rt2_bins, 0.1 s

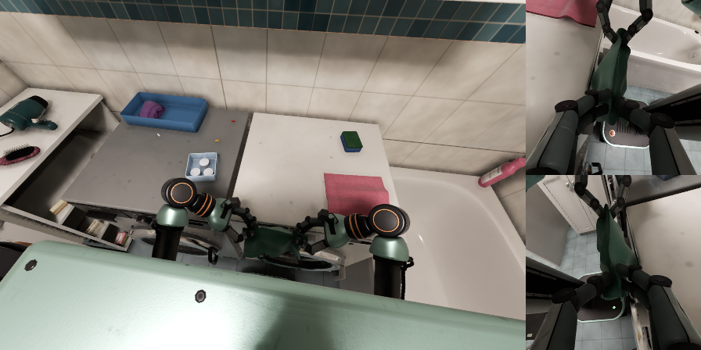R 283 -73 914, -8 72 -69, 98 -5 -17, 4, tips 0 -10 144, 12 10 146, -12 12 144. L 282 71 915, -7 -72 -69, -98 -7 17, 4, tips 0 10 144, 12 -10 146, -12 -12 145. Base. Head 9 57. Camera 118 10 1483, 53 8 -84, 15 -99 0

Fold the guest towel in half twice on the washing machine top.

0 142 128 124 126 127 129 255 128 128 128 128 128 128 128 128 128 142 128 124 129 127 128 255 128 128 128 128 128 128 128 128 128 128 128 128 128 128
